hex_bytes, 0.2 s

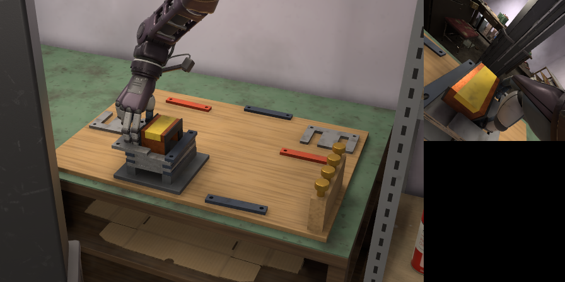R -138 614 1064, -1 100 1, -39 0 -92, 50, tips 12 9 104, 20 73 105, 5 70 105, -8 34 52, -18 33 49. Base. Camera 700, 1 51 86, 100 -1 0

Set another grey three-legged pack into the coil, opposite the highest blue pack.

7CA7E377A7F78198007488038567F97FD7BE8018037C27F88008018147FF7FF80E800800800
